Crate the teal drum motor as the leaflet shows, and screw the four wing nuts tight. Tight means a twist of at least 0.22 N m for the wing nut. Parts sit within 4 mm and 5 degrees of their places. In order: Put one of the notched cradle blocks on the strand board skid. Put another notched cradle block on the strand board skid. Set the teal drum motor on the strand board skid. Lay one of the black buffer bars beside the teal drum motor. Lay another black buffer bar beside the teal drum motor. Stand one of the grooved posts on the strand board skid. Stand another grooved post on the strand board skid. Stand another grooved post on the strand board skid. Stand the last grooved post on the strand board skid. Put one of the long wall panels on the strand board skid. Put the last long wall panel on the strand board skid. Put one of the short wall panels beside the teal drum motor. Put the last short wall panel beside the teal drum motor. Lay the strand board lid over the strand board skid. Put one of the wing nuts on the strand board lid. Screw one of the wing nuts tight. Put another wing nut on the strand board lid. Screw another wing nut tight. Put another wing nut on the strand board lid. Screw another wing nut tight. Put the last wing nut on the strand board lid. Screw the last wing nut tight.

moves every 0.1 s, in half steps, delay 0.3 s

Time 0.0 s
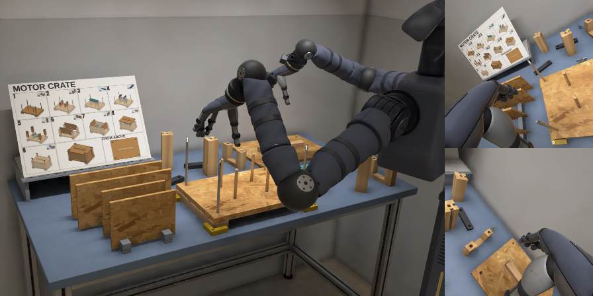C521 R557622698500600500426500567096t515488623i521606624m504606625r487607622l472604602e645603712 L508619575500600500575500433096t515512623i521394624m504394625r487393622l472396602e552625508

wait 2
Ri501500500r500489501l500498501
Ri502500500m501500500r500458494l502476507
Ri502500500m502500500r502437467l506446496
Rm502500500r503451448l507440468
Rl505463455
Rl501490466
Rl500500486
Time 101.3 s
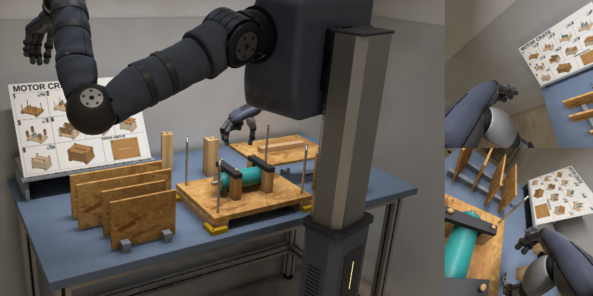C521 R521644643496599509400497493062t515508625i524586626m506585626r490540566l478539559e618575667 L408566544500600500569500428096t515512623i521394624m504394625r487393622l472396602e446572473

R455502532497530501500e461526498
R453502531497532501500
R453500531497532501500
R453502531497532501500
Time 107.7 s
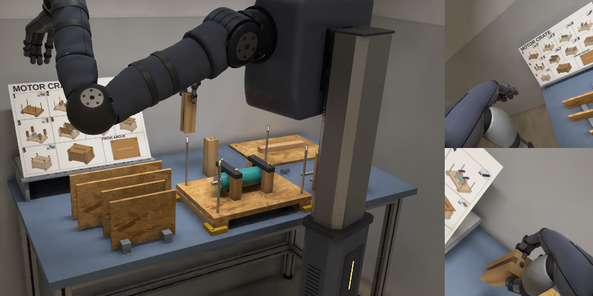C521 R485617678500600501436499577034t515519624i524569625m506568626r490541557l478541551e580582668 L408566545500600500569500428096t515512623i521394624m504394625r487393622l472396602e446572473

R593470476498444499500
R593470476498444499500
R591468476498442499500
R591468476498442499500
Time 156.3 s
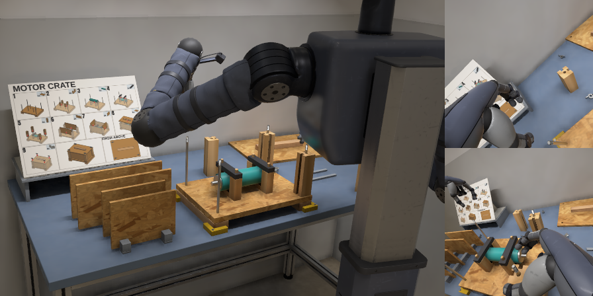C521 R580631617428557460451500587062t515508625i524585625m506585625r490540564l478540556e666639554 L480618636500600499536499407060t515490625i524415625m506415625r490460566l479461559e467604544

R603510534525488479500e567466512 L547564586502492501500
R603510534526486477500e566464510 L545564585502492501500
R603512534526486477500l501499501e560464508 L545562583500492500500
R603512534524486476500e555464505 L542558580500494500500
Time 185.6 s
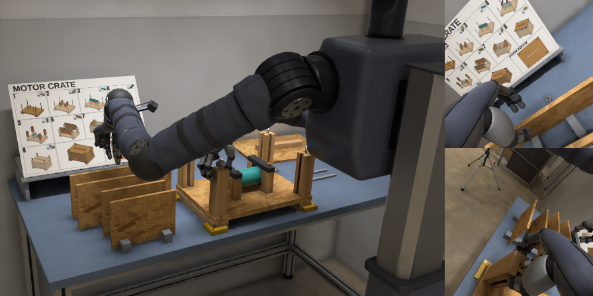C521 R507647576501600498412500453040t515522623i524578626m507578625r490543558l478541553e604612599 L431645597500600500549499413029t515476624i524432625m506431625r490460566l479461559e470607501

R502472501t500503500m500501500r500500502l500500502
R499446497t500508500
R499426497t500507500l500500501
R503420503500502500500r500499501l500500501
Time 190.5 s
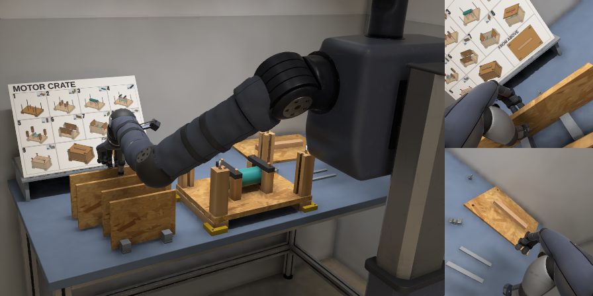C521 R617640685500600500452500588062t515508624i524585625m506585625r490540566l479539559e680595602 L432658596500600500549500413020t515469625i522434626m504434626r490460566l478461560e473611501

Li499504500m500505500
Lt500499500i499504500m500506499
Lt500498500i499504500m501506499
Lt499495499i500505499m501506499
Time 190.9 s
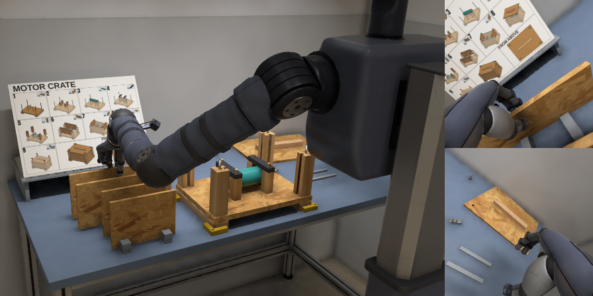C521 R617640684500600500452500588062t515508624i524585625m506585625r490540566l479539559e680595602 L432658596500600500549500413008t516462624i522439626m503439626r490460566l478461560e473611501

Lt499493498i500506499m501506498
Lt499490497i500507498m501508497
L500498500i500507498m500509496
L500478500t498489496i499509497
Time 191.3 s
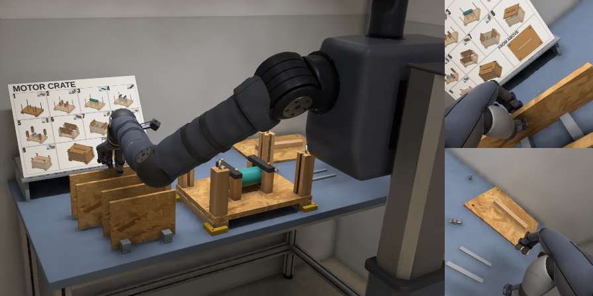C521 R617640684500600500452500588062t515508624i524585625m506585625r490540566l479539559e680595602 L432658596500600500549500413005t516463625i521443626m504443627r490460566l478461560e473611501

L500452500
L500436500
L500432500
L500432500
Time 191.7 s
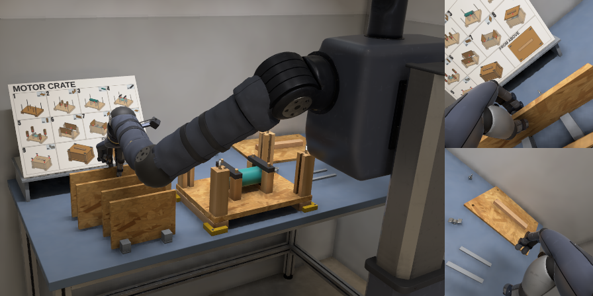C521 R617640685500600500452500588062t515508624i524585625m506585625r490540566l479539559e680595602 L432654596500600500549500413005t515464625i521445626m504445626r490460566l478461560e472610501

L500434500
L498434499
L500436500
L500434500
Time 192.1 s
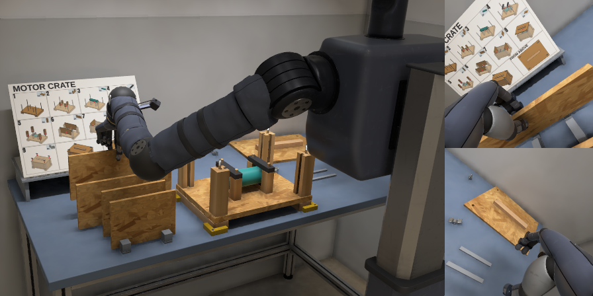C521 R617640685500600500452500588062t515508624i524585625m506585625r490540566l479539559e680595602 L432639596500600500549500413005t515464625i521445626m504445626r490460566l478461560e469606501

L501436498
L501434498
L500434500
L503432503
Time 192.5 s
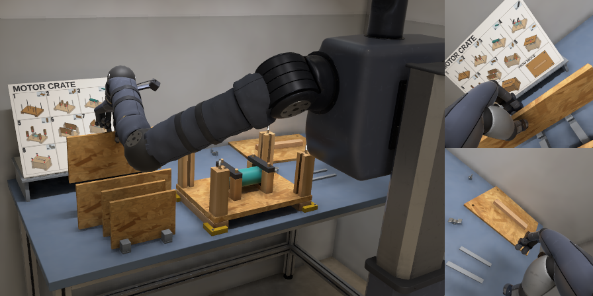C521 R617640685500600500452500588062t515508624i524585625m506585625r490540566l479539559e680595602 L432626596500600500549500413005t515464625i521445626m504445626r490460566l478461560e467601502

L509432505
L524432512
L542434521502500501500
L568450536
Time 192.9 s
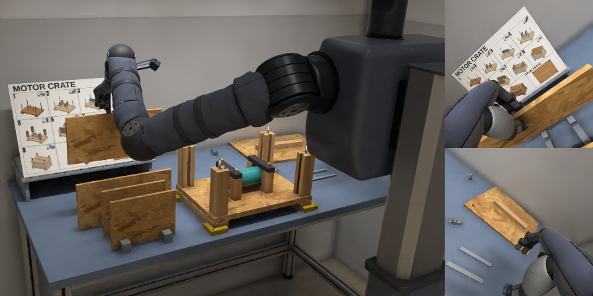C521 R617640685500600500452500588062t515508624i524585625m506585625r490540566l479539559e680595602 L432611597500600500549500413005t515464625i521445626m504445626r490460566l478461560e465596506

L592470549502500501500
L602486555502500501500
L606492556502500501500e524506551
L608494557504500501500e527504554
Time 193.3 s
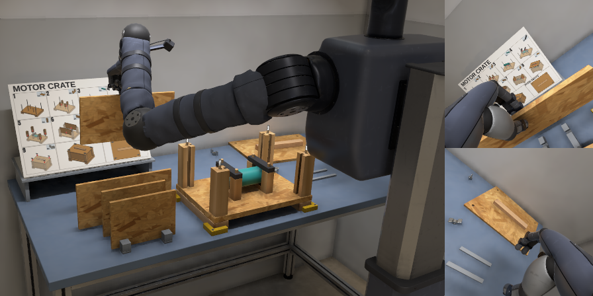C521 R617640684500600500452500588062t515508624i524585625m506585625r490540566l479539559e680595602 L446601604499600501549501413004t515464625i521445626m504445626r490460566l478461560e466594514

L608494557
L608494557502500501500
L608494557504500501500
L608494557504500501500
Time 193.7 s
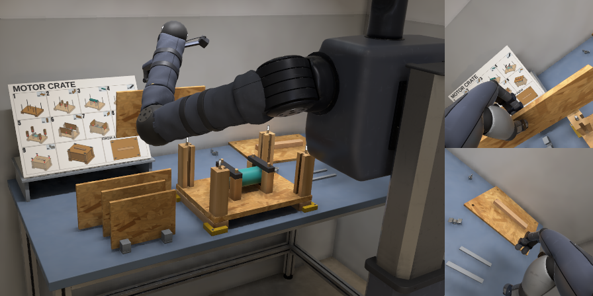C521 R617640685500600500452500588062t515508624i524585625m506585625r490540566l479539559e680595602 L469600617499600503550504413004t515464625i521445626m504445626r490460566l478461560e473595526

L606494556503500503500
L606494556
L605498553504500501500e545472556
L594514548e538478541
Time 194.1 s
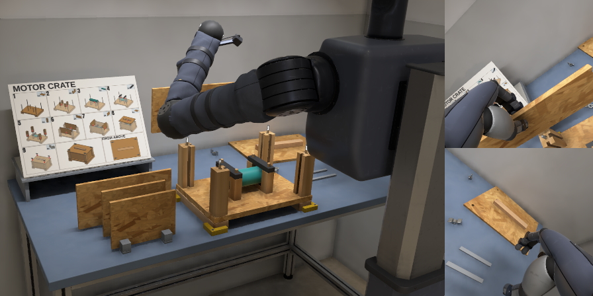C521 R617640685500600500453500588062t515508624i524585625m506585625r490540566l479539559e680595602 L493599629497600506550506413004t515464625i521445626m504445626r490460566l478461560e484595540

L576534540e539496531
L547548523502502501500e529518513
L519550508
L502532501
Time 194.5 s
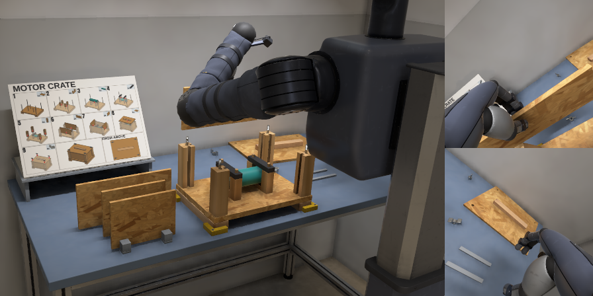C521 R617640685500600500453500588062t515508624i524585625m506585625r490540566l479539559e680595602 L513603640496600507550508414004t515464625i521445626m504445626r490460566l478461560e494592550

hold
L499498497
hold
hold
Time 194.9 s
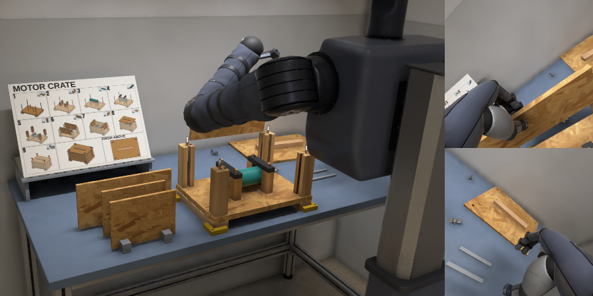C521 R617640685500600500452500588062t515508624i524585625m506585625r490540566l479539559e680595602 L515610641496600508549509413004t515464625i521445626m504445626r490460566l478461560e495595550

L500498500
L498496499501500498500
L499494497504502495500
L499498497504502493500
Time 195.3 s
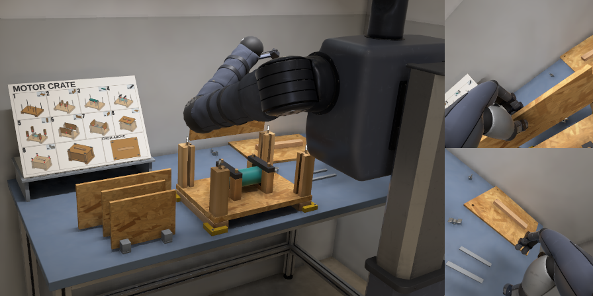C521 R617640685500600500452500588062t515508624i524585625m506585625r490540566l479539559e680595602 L516610641496600508549509413004t515464625i521445626m504445626r490460566l478461560e495595550

L499504497
L498506499
L497508497501500498500
L497508497
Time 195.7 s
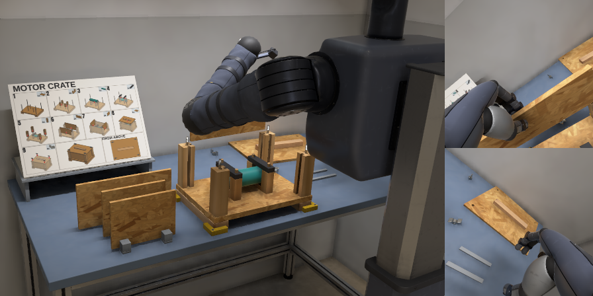C521 R617640685500600500452500588062t515508624i524585625m506585625r490540566l479539559e680595602 L515610641500600510549509413004t515464625i521445626m504445626r490460566l478461560e494597548

L497508497499500502500
L499506497499500504500
L502508501499500504500
L504506501499500504500
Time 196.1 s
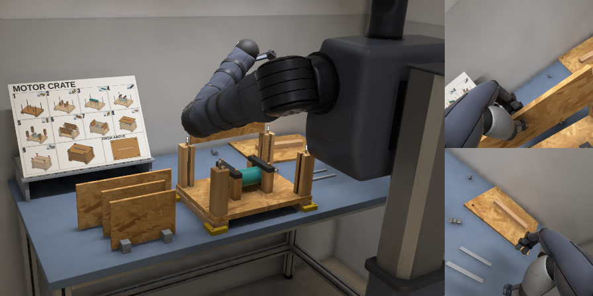C521 R617640685500600500452500588062t515508624i524585625m506585625r490540566l479539559e680595602 L515612641500600510549509413004t515464625i521445626m504445626r490460566l478461560e494598548

hold
L500504500
hold
hold
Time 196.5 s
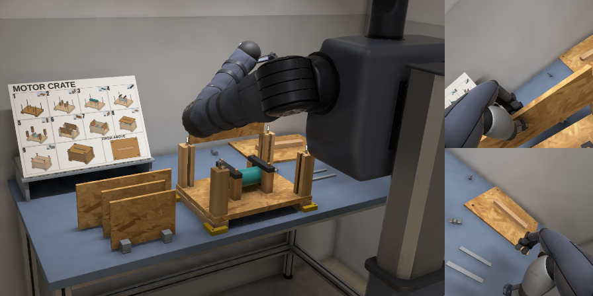C521 R617639684500600500452500588062t515508624i524585625m506585625r490540566l479539559e680595602 L515613641497600509548509413004t514464625i521445626m504445626r490460566l478461560e495598548

L500496500
L500490500
L500488500
hold
hold
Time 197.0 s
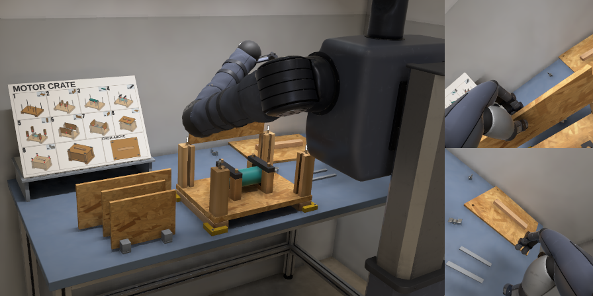C521 R617640685500600500452500588062t515508624i524585625m506585625r490540566l479539559e680595602 L515612641498600509548509413004t514465625i521445626m504445626r490460566l478461560e495597548

hold
L506496495501500496500
L507494492504502493500
L505500491504502495500
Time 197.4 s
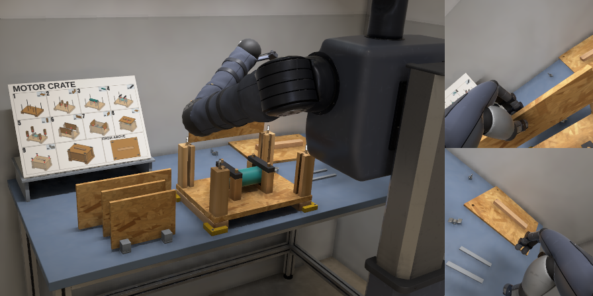C521 R617640685500600500452500588062t515508624i524585625m506585625r490540566l479539559e680595602 L515611641498600509548509413004t514465625i521445626m504445626r490460566l478461560e495597548

L499508496
L497510497
L495510496
L499508497497500501500
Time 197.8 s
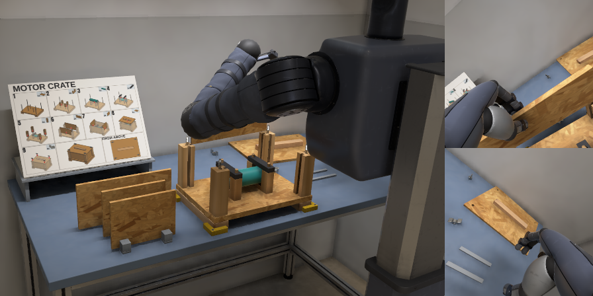C521 R617640684500600500452500588062t515508624i524585625m506585625r490540566l479539559e680595602 L516612640501599511548509413004t514465625i521445626m504445626r490460566l478461560e494599547

L504508501497500503500
L504504501499500504500
hold
hold
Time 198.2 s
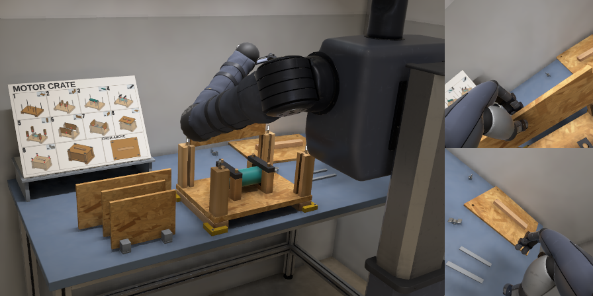C521 R617640685500600500452500588062t515508624i524585625m506585625r490540566l479539559e680595602 L516614640500600509548508413004t514465625i521445626m504445626r490460566l478461560e494600546

hold
L501512503496500499500
L502530507494500498500
L500544506496500499500
L499552504499500497500
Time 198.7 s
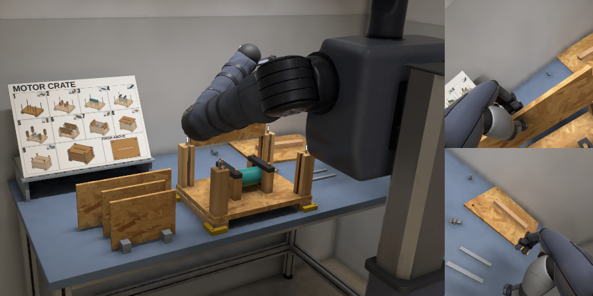C521 R617640685500600500452500588062t515508624i524585625m506585625r490540566l479539559e680595602 L516615640499600509548508413004t514465625i521445626m504445626r490460566l478461560e495600547

L499558502499500497500e502518488
L498560499498500499500
L498558499
L500560500498500499500
